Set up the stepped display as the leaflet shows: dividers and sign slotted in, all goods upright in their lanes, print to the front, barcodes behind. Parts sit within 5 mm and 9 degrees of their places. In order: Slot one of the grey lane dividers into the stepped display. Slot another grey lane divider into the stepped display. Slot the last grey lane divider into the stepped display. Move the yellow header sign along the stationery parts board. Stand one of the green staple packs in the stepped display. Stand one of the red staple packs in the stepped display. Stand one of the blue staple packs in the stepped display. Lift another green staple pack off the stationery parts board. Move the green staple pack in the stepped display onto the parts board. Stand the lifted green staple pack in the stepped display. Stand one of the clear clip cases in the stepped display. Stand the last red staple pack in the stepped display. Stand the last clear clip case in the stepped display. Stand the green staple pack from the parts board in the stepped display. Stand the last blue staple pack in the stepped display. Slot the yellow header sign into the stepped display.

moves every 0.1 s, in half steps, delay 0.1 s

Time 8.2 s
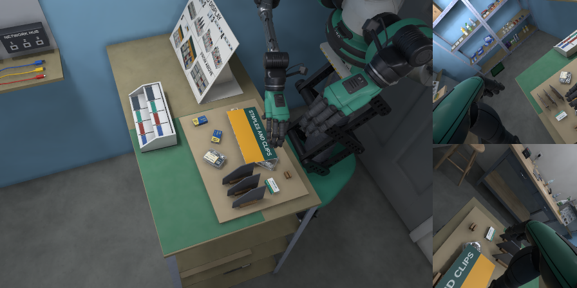C555 R550724424480598492531498405096t515488623i521606624m504606625r487607622l472604602e549669534 L566650379500600500596500528096t515512623i521394624m504394625r487393622l472396602e662644396

Re521438488 Le500500500
Re525442487
Re525450487
Re528454484
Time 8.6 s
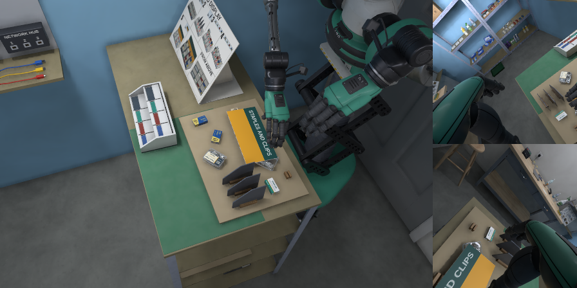C555 R550724424480598492531498405096t515488623i521606624m504606625r487607622l472604602e555653531 L566651379500600500596500528096t515512623i521394624m504394625r487393622l472396602e662645397

Re530456483
R501500502e529464486
Re528468484
hold
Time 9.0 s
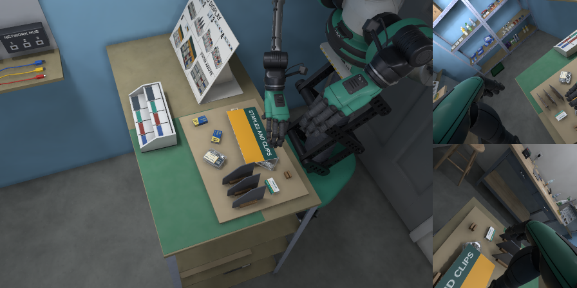C555 R550724424480598492531498405096t515488623i521606624m504606625r487607622l472604602e560646529 L567651379500600500596500528096t515512623i521394624m504394625r487393622l472396602e662644396

hold
R500500500
hold
hold
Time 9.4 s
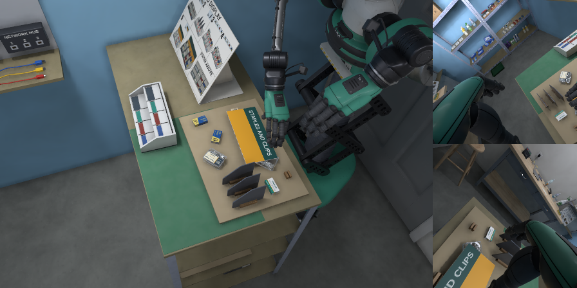C555 R550724424481598492531498405096t515488623i521606624m504606625r487607622l472604602e562644527 L566651379500600500596500528096t515512623i521394624m504394625r487393622l472396602e662644396

B501502500
B507508502
B515517504
B523526506
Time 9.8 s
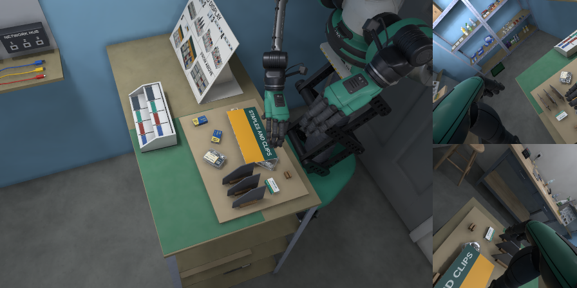C555 R550723423481598491531498405096t515488623i521606624m504606625r487607622l472604602e561644525 L567650379499600499596501529096t515512623i521394624m504394625r487393622l472396602e662644395

B529534508
B534539509
B536541509
B536541509
